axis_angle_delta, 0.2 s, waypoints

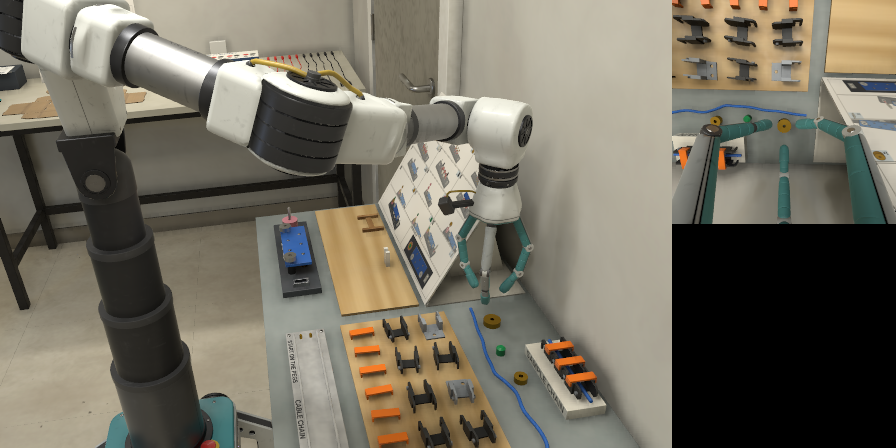R 635 -246 78, -1 1 -100, 48 88 0, 42, tips 0 -27 199, 24 13 199, -23 14 199. Camera 279 -1098 715, 11 87 -49, 99 -15 -5

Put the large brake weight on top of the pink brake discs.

position: 1.3 0.1 -3.9; rotation: -0.23 -0.63 0.74 0.7; gripper: 4.2; thumb: 0.0 0.1 0.0; index: 0.0 0.0 0.0; middle: 0.0 0.0 0.0
